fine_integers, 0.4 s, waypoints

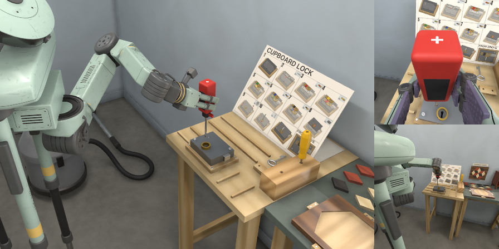R 673 90 224, 69 49 -53, 58 -81 1, 41. Base. Camera 464 -1026 932, 10 81 -58, 99 -12 0
67323,8962,22404,-24004,-7802,-13333,4143,0,0,0

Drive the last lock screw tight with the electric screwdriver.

63897,10979,21111,-23462,-8594,-12984,3135,4,-2,0
